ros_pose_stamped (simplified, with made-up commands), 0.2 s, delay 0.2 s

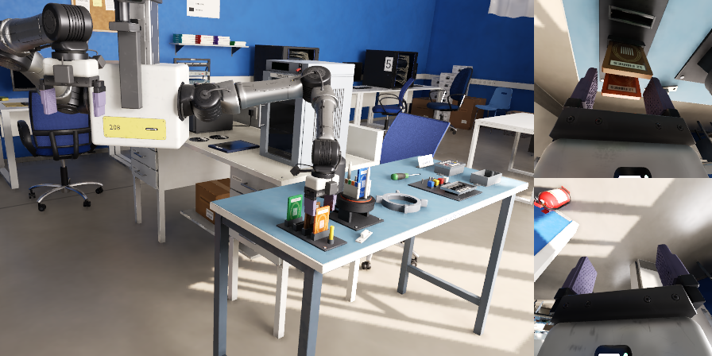R 590 31 418, 0 0 -100, 0 100 0, 94. L 278 614 101, 0 0 -100, -64 76 0, 72. Base. Camera 1516 450 575, -95 0 -30, -2 100 5
right_pose: {position: {x: 0.5905, y: 0.0313, z: 0.4180}, orientation: {x: 0.000, y: 1.000, z: 0.000, w: 0.000}}
right_gripper: {position: 0.0940}
left_pose: {position: {x: 0.2776, y: 0.6137, z: 0.1011}, orientation: {x: 0.343, y: -0.939, z: 0.001, w: 0.002}}
left_gripper: {position: 0.0721}
base: {forward: 0.0000, left: 0.0000, turn_left: 0.000}

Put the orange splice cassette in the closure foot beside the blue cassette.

right_pose: {position: {x: 0.5901, y: 0.0314, z: 0.4178}, orientation: {x: 0.000, y: 1.000, z: 0.000, w: 0.000}}
left_pose: {position: {x: 0.2776, y: 0.6141, z: 0.0948}, orientation: {x: 0.343, y: -0.939, z: 0.000, w: 0.001}}
left_gripper: {position: 0.0481}
base: {forward: 0.0000, left: -0.0001, turn_left: 0.000}
